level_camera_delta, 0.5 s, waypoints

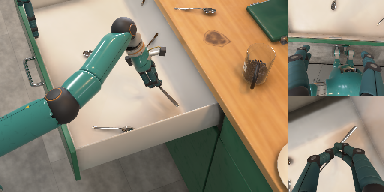R 62 1143 945, 43 90 -6, -1 -6 -100, 0, tips 0 -2 143, 12 3 145, -12 3 145. L -326 970 1048, 0 100 0, 38 0 -93, 126, tips 0 75 145, 12 -74 147, -12 -74 147. Camera 1232, 2 79 61, 100 -2 0

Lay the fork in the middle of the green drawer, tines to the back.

R434482546530568510500t500507496i500495497m500496498 L500500500
